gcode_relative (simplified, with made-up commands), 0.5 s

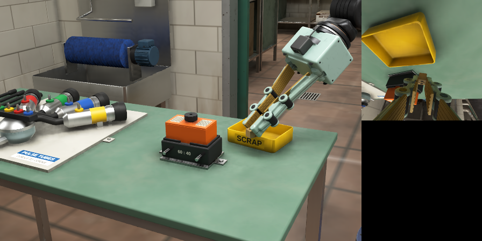R 673 -429 77, 57 -47 -67, 59 80 -6, 17. Camera 1541 -139 424, -82 -46 -35, -47 88 -4

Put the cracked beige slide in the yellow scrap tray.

G91 G1 X-52.2 Y-8.6 Z9.5 A0.6 B-2.4 C19.9 S0.0
